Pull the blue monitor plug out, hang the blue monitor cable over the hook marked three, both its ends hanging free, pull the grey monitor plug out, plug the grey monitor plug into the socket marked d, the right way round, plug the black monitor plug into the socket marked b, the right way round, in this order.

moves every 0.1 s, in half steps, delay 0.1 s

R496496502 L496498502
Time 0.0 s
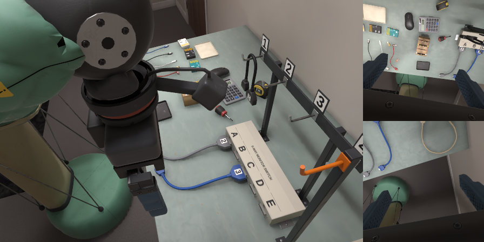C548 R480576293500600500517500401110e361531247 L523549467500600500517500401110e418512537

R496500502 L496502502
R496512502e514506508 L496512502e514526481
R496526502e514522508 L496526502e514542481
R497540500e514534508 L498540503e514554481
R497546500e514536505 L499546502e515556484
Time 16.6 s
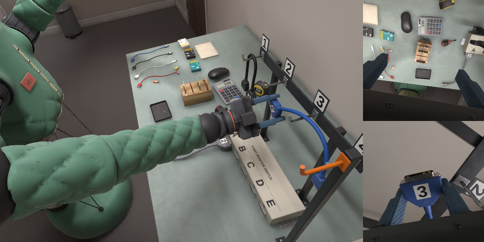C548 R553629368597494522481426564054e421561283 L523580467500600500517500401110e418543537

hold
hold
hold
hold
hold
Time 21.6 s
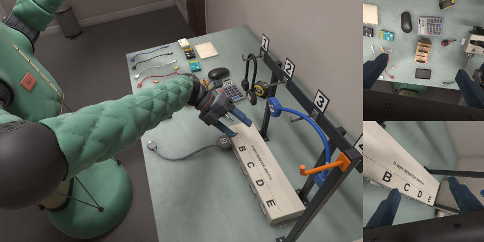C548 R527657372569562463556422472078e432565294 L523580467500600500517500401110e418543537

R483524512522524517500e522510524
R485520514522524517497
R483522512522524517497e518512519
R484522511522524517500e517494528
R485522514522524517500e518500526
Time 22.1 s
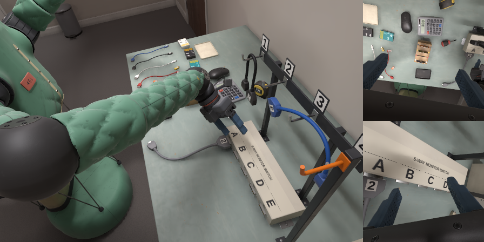C548 R523664375549580465557440444075e435565298 L523580467500600500517500401110e418543537

R484520515522524517500
R484522515522524517500
R484520515521522518500e516518515
R484522515521524518500e516516515
R485518516522524517500e515512516
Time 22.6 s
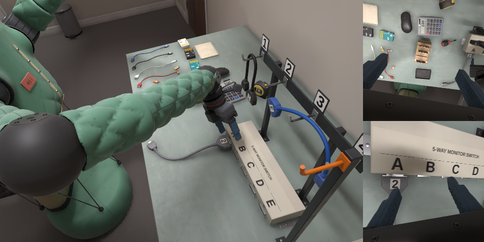C548 R520671379528592474550463422075e437567299 L523580467500600500517500401110e418543537

R485518516522524517500e514516511
R485518516522522517497e513516510
R485520516522524517500e514522508
R484520518522524517500e515518514
R486516515521522515500e512508514
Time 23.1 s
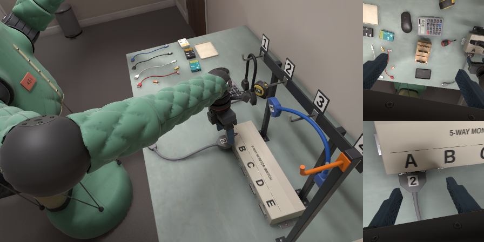C548 R516677383508599490534488407072e438569299 L523580467500600500517500401110e418543537

R489510514516516512500e512512511
R491508508511512508500e512520507
R494504505508508506500
R495500504
hold
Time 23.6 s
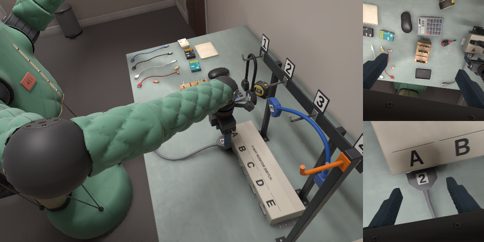C548 R515680385500600500524500403072e438570299 L523580467500600500517500401110e418543537

hold
hold
R499502502
R499512502500500500497
R499526502
R498534503
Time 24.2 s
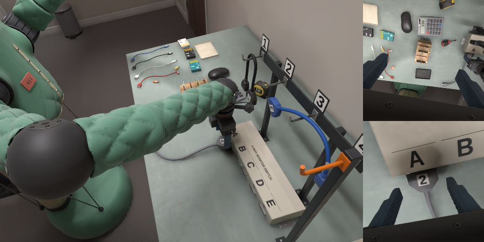C548 R515683385500600500524500403069e439571300 L523580467500600500517500401110e418543537

R496534502498500499497e521520523
R497530500498500499495e518510523
R499520502501500498500e518510523
R497510500e516508522
Re512508517
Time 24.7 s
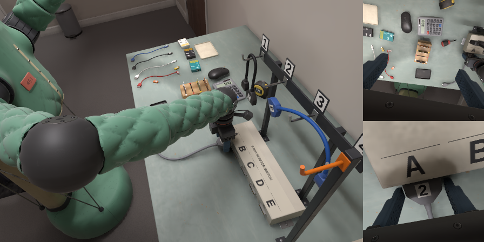C548 R515691385500600500524500403064e441572303 L523580467500600500517500401110e418543537

hold
hold
R499498502500500500477
hold
hold
hold
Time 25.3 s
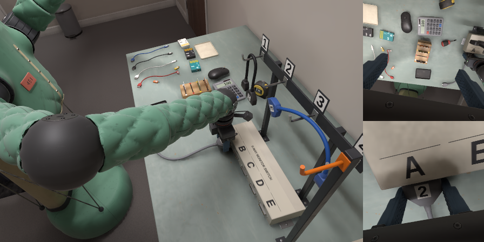C548 R515691385500600500525500403054e441572303 L523580467500600500517500401110e418543537

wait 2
R494496501
R493496500
R486496499
R479494495
R472494487
R467490473
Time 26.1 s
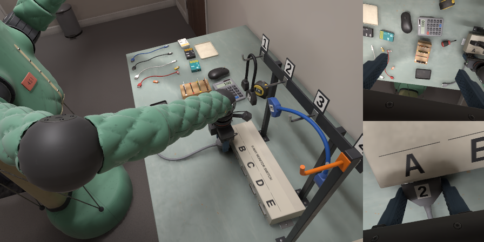C548 R512692384501600500525500403054e439571301 L524581467500600500517500401110e417543537

R483488450
R498490432 L499498502
R510494416499500502500e484498478
R517496410e486498482
R521494408e481512471
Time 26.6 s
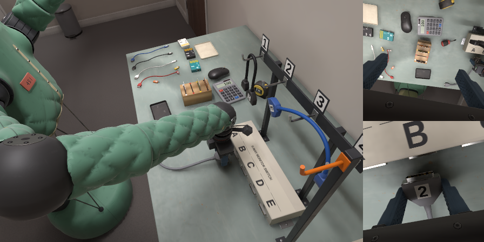C548 R513690365500600500525500403054e432569290 L524580467500600500517500401110e418543537

R519496407e487508480
R521494408e492496491
R522494414e496506492
R520502423e498522489
R519504437 L498500503
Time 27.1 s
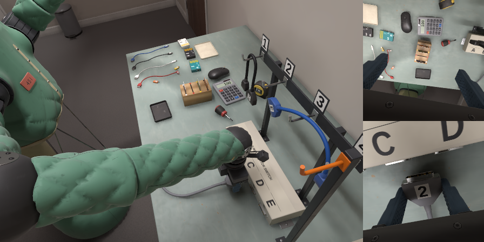C548 R519690341500600500524500403054e425570283 L523580467500600500517500401110e418543537

R514502461 L498498503
R508498479
R502496491
hold
R497496500
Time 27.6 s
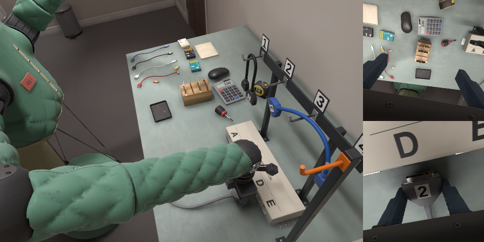C548 R522691335500600500524500403054e424571281 L523580467500600500517500401110e418543537

hold
hold
hold
R500496503
R505496504
R511496506
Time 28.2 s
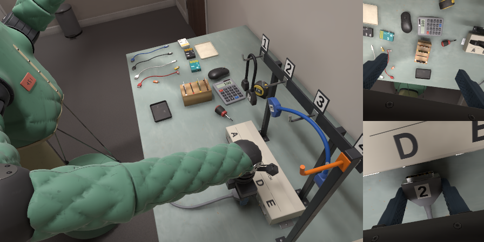C548 R522691335500600500524500403054e425572282 L523580467500600500517500401110e418543537

R514496505
R512494504
R510494503
R509494504
R510496503
